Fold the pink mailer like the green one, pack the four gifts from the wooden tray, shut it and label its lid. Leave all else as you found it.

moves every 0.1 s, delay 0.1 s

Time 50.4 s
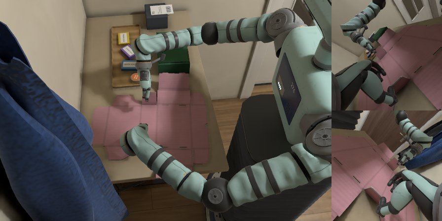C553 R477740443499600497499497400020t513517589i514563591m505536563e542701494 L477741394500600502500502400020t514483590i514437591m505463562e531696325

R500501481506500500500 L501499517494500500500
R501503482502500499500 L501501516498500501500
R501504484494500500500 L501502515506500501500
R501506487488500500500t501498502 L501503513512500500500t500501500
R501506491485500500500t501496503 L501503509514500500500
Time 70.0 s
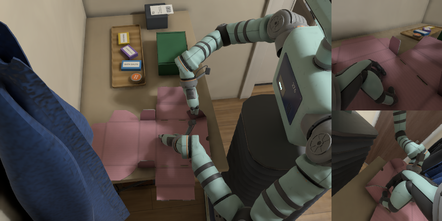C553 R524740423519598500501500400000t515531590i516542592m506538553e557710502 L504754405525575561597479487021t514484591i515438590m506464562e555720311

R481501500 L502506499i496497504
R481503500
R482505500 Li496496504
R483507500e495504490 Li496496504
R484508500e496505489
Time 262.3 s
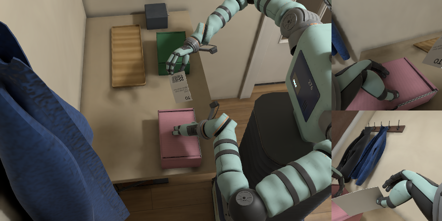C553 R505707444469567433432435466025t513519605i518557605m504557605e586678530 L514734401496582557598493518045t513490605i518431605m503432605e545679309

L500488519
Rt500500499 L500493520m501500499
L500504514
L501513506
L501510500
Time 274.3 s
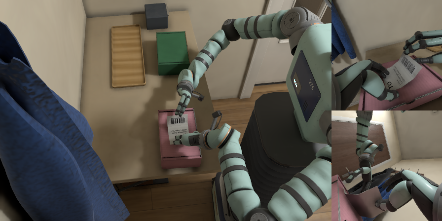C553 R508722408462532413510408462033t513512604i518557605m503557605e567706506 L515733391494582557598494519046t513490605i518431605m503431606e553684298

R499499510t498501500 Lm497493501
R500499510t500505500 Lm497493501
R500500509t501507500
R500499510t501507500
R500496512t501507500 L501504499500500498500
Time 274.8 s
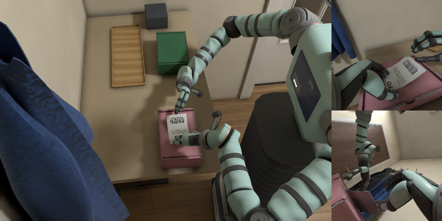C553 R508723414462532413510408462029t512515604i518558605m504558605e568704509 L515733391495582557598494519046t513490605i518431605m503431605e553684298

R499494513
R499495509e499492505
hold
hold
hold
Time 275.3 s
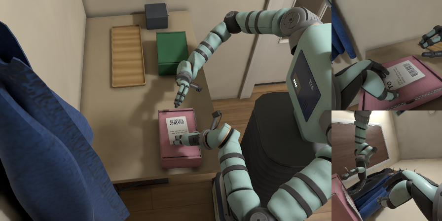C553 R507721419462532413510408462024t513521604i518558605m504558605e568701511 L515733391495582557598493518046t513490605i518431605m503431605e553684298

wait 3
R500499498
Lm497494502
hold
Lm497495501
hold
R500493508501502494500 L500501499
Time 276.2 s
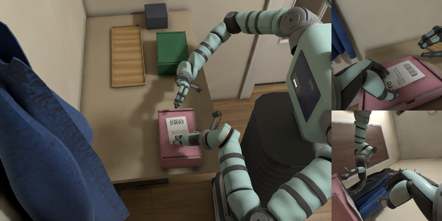C553 R507721418462532413510408462024t513521604i518558605m504558605e568702511 L515733391495582557598493518046t513490605i518431605m503431605e553684298

R500481522502507485500 L500496500
R499474530503510478500 L501494504
R499476530503511476500 L501495509
R499479529502512477500 L501500509m502502500e494500510
R499482528503512477500 L501507505m503504499
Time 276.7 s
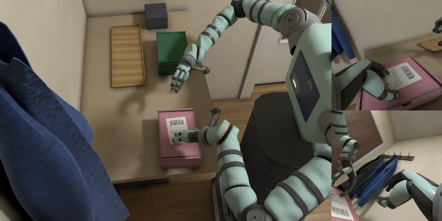C553 R506711433463551422468414459024t513521604i518558605m504558605e578687525 L515733394496582557598492519048t513490605i518431605m501427606e551683301

R499483526503512476500 L501508502m502505499
R499483525503512476500 L501506500m501504500
R498487520502509482500 L502505500
R499494510501504492500 Lm499504501
hold
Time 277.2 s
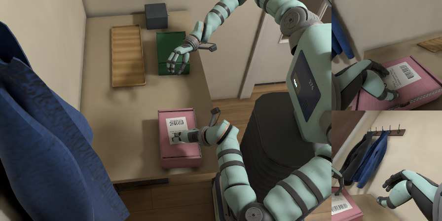C553 R505705445471566430434434465024t513521604i518558605m504558605e584671531 L515734394495582557598493519046t513490605i518431605m505430604e551684301

hold
L502500504
L502493510m498504502
L500489516m498503502
L499491521m499500501
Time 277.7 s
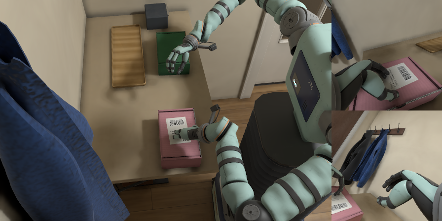C553 R505705445471566430434434464024t513521604i518558605m504558605e584671531 L514732398496582557598492519044t513490605i518431605m503434606e549684305

L500500519m500498500
L501510510m501497499
L501511503e499507505
L501506499e499501502
Lm499498501
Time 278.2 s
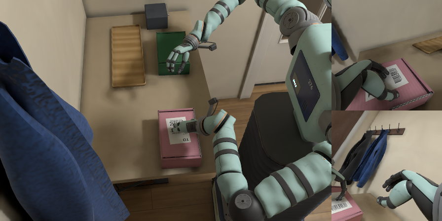C553 R506705445471566430434434464024t513521604i518558605m504558605e584671531 L514734404495582557598493519045t513490605i518431605m505433604e547686310

Lm498498502
Lm498497502
hold
L501499503m498496503
L501491509m497495503
L500487516
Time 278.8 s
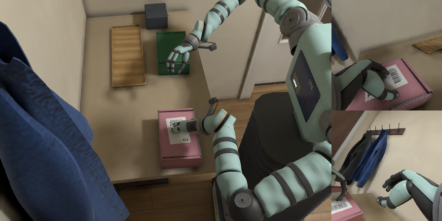C553 R505705445471566430434434464024t513521604i518558605m504558605e584671531 L514733406496582557598492519046t513490605i518431605m503430606e546685312

R501498500 L500489521m499500500
L500499519m501502499
L501512510
L501514502
L501507499
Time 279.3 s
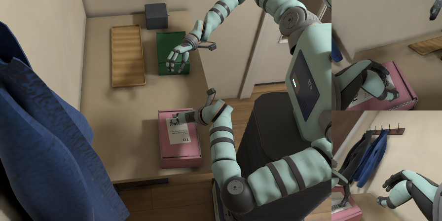C553 R505705446471566430434434464024t513521604i518558605m504558605e584671531 L513734414495582557598492519045t513490605i518431605m504432605e544688319

hold
hold
hold
hold
Lm498499502
hold
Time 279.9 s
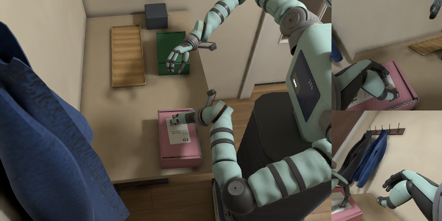C553 R505705445471566430434434464024t513521604i518558605m504558605e584671531 L513734414495582557598493519045t513490605i518431605m505432604e544688319

Lm497498502
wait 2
L502497498m496498503e498494499
L502491496
L501486495
L502482492m500500499
L503479477m502501498
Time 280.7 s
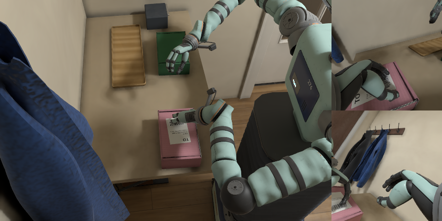C553 R505705446471566430434434464024t513521604i518558605m504558605e584671531 L513730412496582557598492519046t513490605i518431605m501430607e543684317

L504477461
L505477454m502501499e516475457
L505477452
L504481451
L504485451
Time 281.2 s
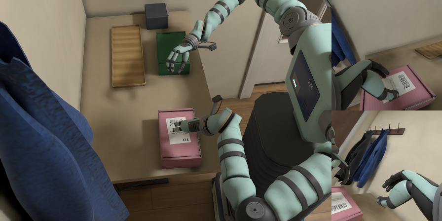C553 R505705445471566430434434464024t513521604i518558605m504558605e584671531 L515718391496582557598492519046t513490605i518431605m503431605e553672294

L504486450
L505488450
L505488450
L504488453
L503491472
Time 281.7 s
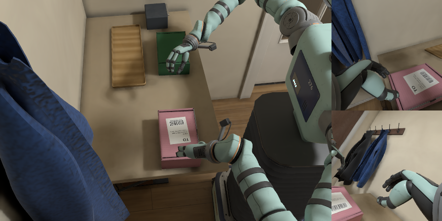C553 R505705445471566430434434464024t513521604i518558605m504558605e584671531 L517712363496582557598492519046t513490605i518431605m503431605e576660275

L502497491
hold
hold
hold
hold
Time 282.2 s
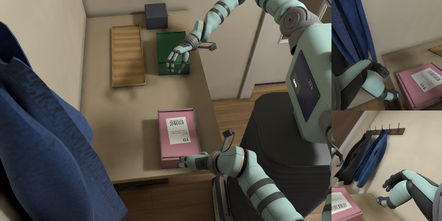C553 R505705445471566430434434464024t513521604i518558605m504558605e584671531 L517711359496582557598492519046t513490605i518431605m503431605e578658274

hold
hold
L501499501
hold
L501499500
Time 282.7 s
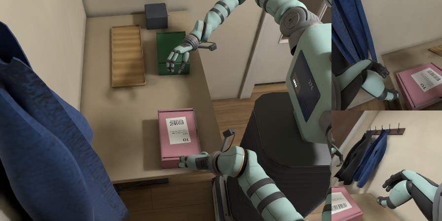C553 R505705445471566430434434464024t513521604i518558605m504558605e584671531 L517711359496582557598492519046t513490605i518431605m503431605e578658274

hold
hold
hold
hold
hold
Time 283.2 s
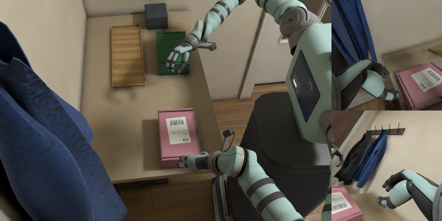C553 R505705445471566430434434464024t513521604i518558605m504558605e584671531 L517711359496582557598492519046t513490605i518431605m503431605e578658274

hold
hold
hold
hold
hold
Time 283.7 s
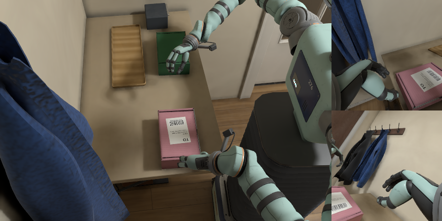C553 R505705445471566430434434464024t513521604i518558605m504558605e584671531 L517711359496582557598492519046t513490605i518431605m503431605e578658274

done
